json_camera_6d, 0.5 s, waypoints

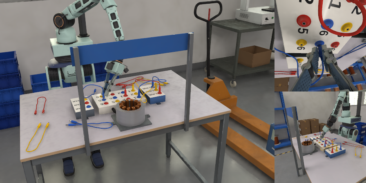R -183 5 1608, -35 94 -5, 76 25 -60, 11. Base. Camera 1546, -3 -91 -41
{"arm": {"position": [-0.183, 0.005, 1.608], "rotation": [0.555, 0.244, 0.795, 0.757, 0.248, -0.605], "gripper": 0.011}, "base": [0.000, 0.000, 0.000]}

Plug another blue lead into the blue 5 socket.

{"arm": {"position": [-0.182, 0.019, 1.616], "rotation": [0.558, 0.243, 0.794, 0.755, 0.247, -0.607], "gripper": 0.000}, "base": [0.000, 0.000, 0.000]}
